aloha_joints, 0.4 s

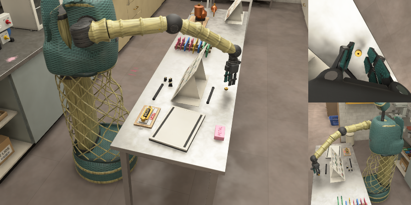R joints 98 -16 11 40 -11 -58 -9, 967 84 68, 1 0 -100, 52 -85 1, 40. Torso joints 761. Base. Camera 734 -1676 1149, -14 79 -60, 99 17 -1
[1.710, -0.276, 0.189, 0.701, -0.184, -1.005, -0.153, 0.36, 0.761, 0.000, 0.000, 0.000]

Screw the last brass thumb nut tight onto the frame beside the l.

[1.708, -0.279, 0.187, 0.702, -0.184, -0.996, -0.149, 0.36, 0.761, 0.000, 0.000, 0.000]
